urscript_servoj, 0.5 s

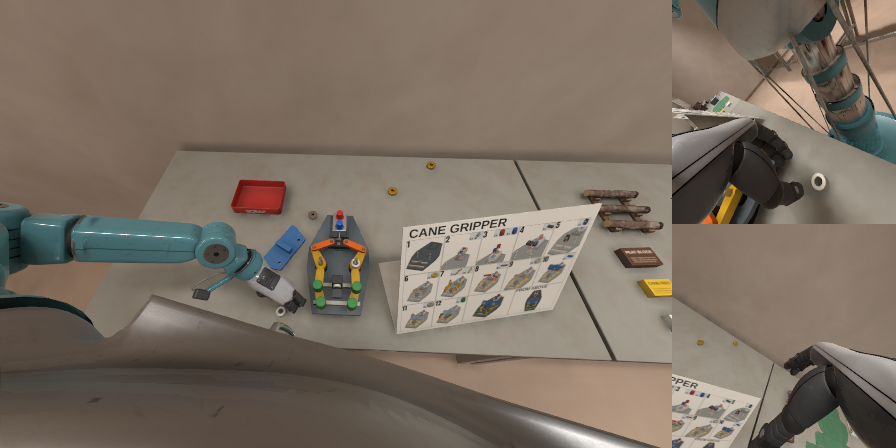R joints 94 70 -44 112 82 -104 36, 426 -363 1297, 0 0 -100, 100 0 0, 96, tips 15 -12 123, 21 106 124, 4 106 125. L joints 39 64 -84 120 75 -37 -51, 234 182 829, 0 0 -100, 10 99 0, 33, tips 15 -22 124, 24 -71 125, 6 -71 125. Torso joints 383. Base. Head 15 57. Camera 111 18 1426, 52 14 -84, 26 -97 0
servoj([1.6331, 1.2152, -0.7749, 1.9552, 1.4330, -1.8067, 0.6357]) # right
rq_move(0) # right
set_thumb([0.015, -0.012, 0.123]) # right
set_index([0.021, 0.106, 0.124]) # right
set_middle([0.004, 0.106, 0.125]) # right
servoj([0.6765, 1.1211, -1.4697, 2.1000, 1.3128, -0.6443, -0.8895]) # left
rq_move(166) # left
set_thumb([0.015, -0.022, 0.124]) # left
set_index([0.024, -0.071, 0.125]) # left
set_middle([0.006, -0.071, 0.125]) # left
set_torso([0.383])
set_base([0.000, 0.000, 0.0000])
set_head([0.2640, 1.0009])

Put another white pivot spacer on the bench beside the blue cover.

servoj([1.6334, 1.2144, -0.7748, 1.9530, 1.4328, -1.8071, 0.6341]) # right
servoj([0.8076, 0.9757, -1.3570, 2.1674, 1.2087, -0.8281, -0.4827]) # left
rq_move(163) # left
set_thumb([0.015, -0.023, 0.124]) # left
set_index([0.024, -0.071, 0.126]) # left
set_base([0.000, 0.000, -0.0002])
set_head([0.2621, 1.0003])
